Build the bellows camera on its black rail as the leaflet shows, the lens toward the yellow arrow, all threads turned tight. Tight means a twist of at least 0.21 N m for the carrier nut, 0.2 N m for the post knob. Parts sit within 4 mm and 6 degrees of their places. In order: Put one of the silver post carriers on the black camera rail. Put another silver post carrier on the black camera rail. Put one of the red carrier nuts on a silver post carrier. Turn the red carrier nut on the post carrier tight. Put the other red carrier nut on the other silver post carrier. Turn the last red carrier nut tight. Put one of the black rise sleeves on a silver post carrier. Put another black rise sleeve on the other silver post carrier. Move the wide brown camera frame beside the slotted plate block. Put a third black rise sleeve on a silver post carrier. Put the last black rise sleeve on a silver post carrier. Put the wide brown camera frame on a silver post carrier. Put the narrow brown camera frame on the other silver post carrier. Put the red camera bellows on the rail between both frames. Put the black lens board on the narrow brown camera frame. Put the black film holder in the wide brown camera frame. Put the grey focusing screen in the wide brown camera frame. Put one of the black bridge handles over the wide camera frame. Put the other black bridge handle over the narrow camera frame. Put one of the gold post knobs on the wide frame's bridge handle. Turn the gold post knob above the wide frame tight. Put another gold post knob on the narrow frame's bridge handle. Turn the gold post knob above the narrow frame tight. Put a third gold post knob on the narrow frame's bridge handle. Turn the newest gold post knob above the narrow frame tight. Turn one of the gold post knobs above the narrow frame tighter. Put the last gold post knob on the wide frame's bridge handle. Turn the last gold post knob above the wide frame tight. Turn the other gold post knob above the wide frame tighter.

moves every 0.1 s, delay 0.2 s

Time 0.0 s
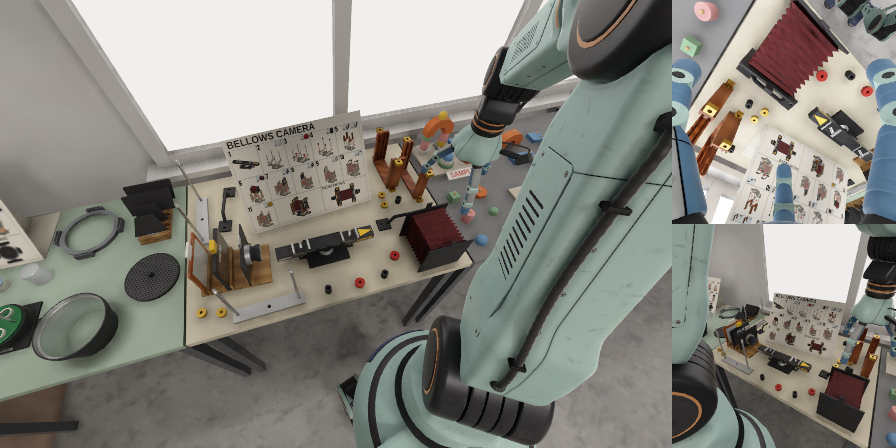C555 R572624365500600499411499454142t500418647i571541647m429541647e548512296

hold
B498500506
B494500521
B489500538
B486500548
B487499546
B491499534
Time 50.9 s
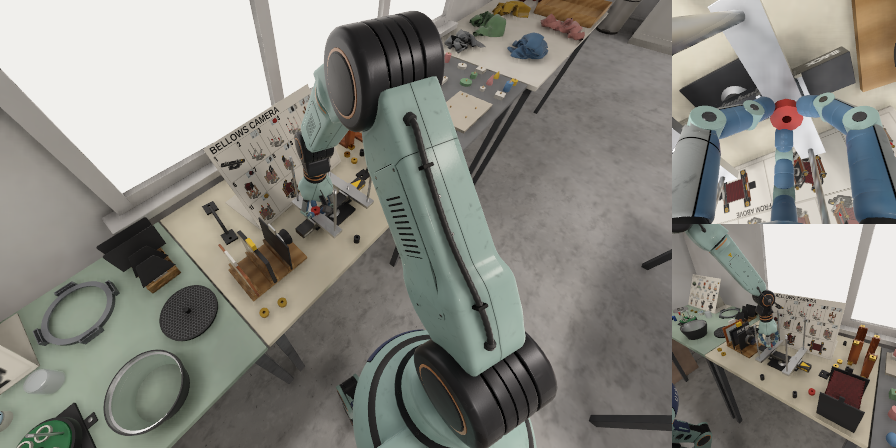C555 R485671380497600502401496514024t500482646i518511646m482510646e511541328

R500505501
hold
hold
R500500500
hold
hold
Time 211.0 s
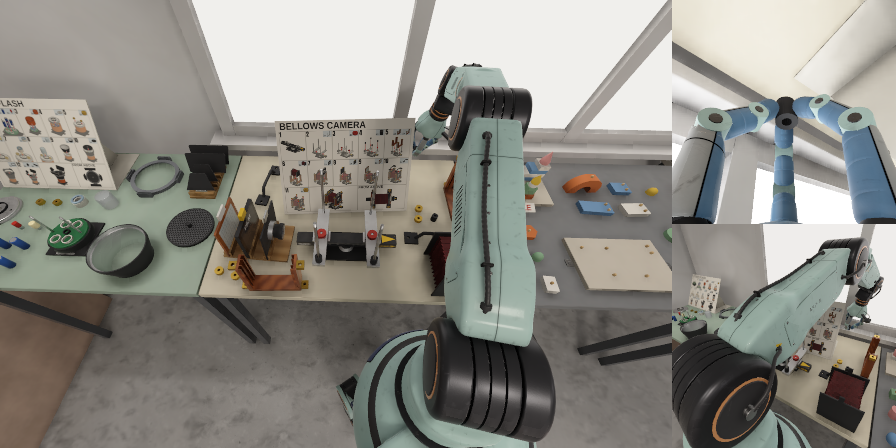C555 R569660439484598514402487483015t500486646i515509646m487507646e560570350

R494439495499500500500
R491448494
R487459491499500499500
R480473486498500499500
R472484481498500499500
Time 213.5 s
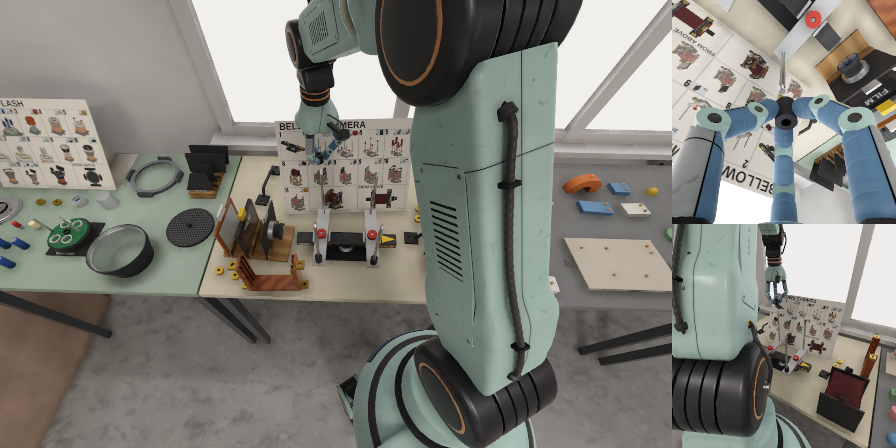C555 R489619383500600500401500484015t500486646i515508646m487507646e522521309

R501504501501500502500
R501505501501500502500
R501505500502500502500
R501505500502500502500
R501505500502500502500
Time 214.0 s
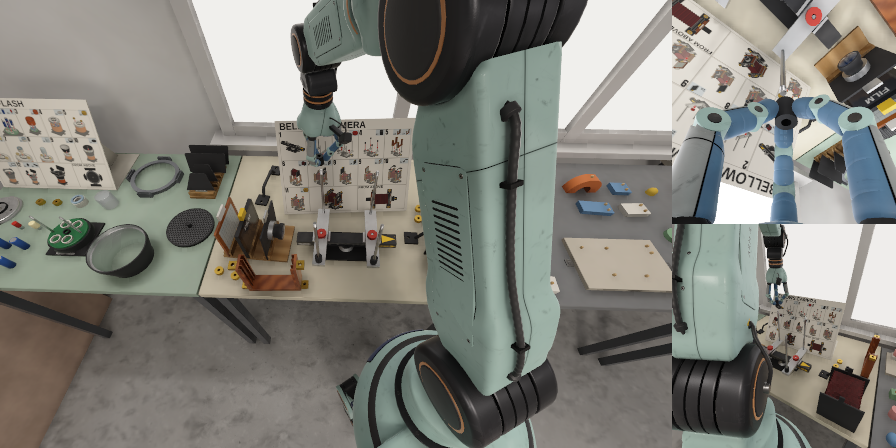C555 R490621383497600501401497484015t500486646i515508646m487507646e523521309

R501505501502500502500
R501504500501500502500
R501504500501500503500
R501505500502500503500
R501505501502500502500
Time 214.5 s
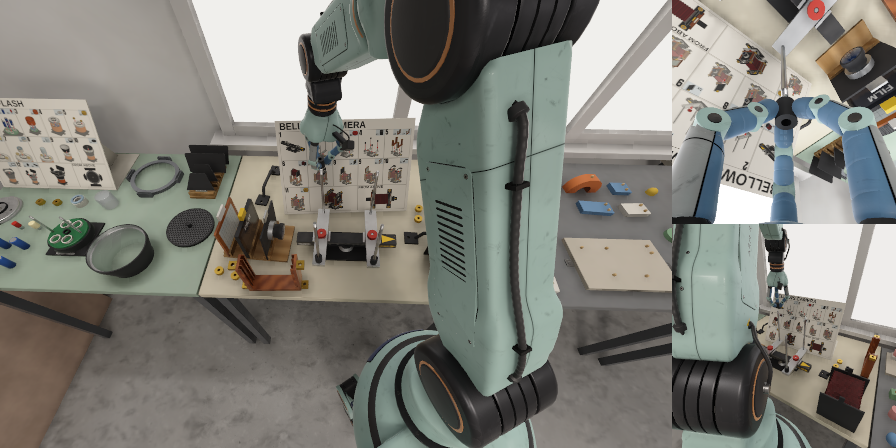C555 R490624384493600505401494484015t500486646i515508646m487507646e524520309

R500504501
R500505500501500501500
R500505499
R500505500500500500500
R500505500
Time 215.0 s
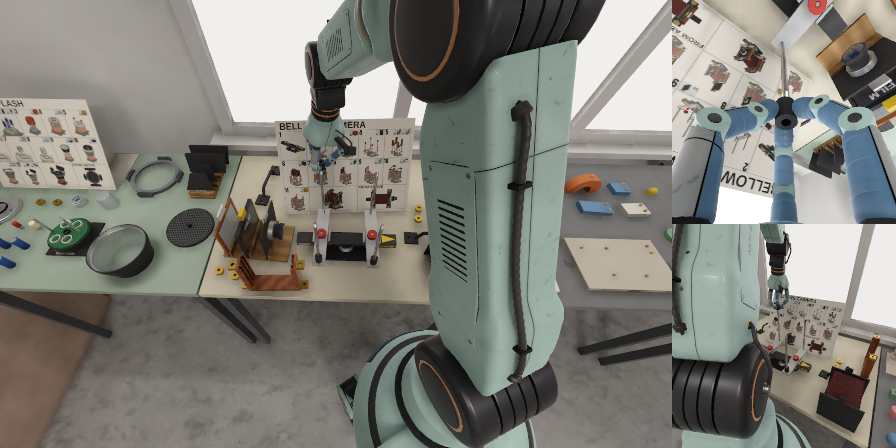C555 R490627384490599507402491484015t500486646i515508646m487507646e524520308

R500505500
R500504500
hold
hold
Rt501505498i492495496
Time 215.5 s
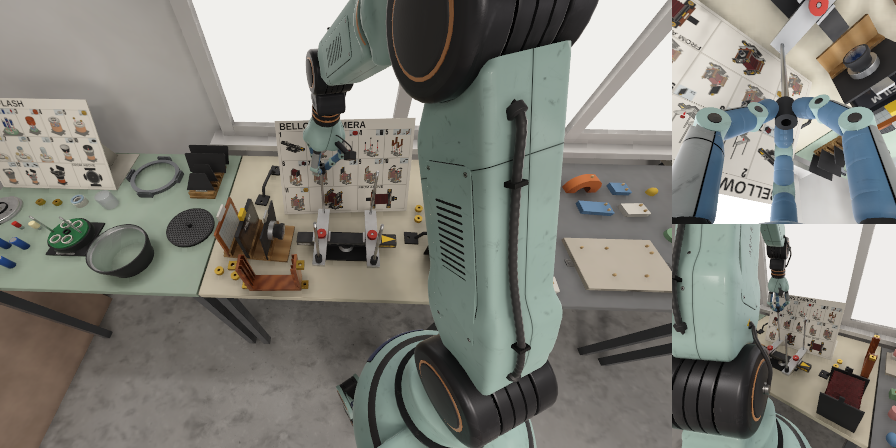C555 R490629384490599507402491484015t500486646i515508646m487507646e524521309

hold
R500503500
R500509500501500501500t501504499i494495497m505499498
R500515500504500498500i495496498m504499499
R500518499508500492500m504499498
R498519498512501489500i493496497
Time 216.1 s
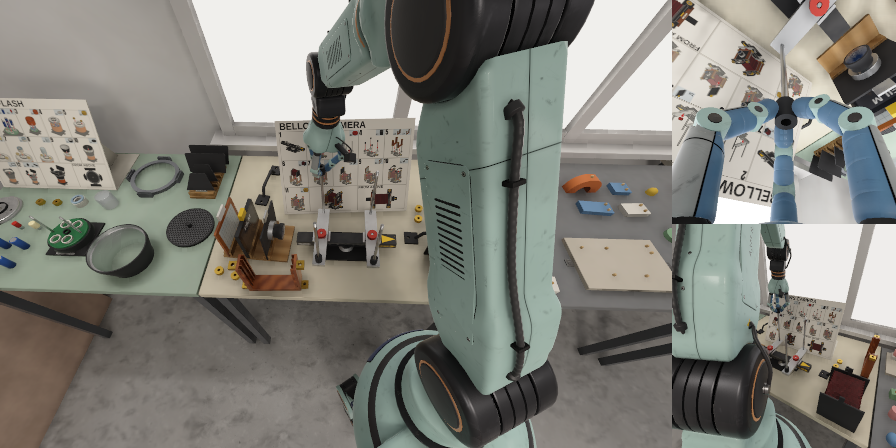C555 R490632384490599509402491484015t500486646i515508646m487507646e523521310

R497517498513501489500
R498516499513501489500
R499517499513502490500
R499517499514502491500
R499518499515501492500
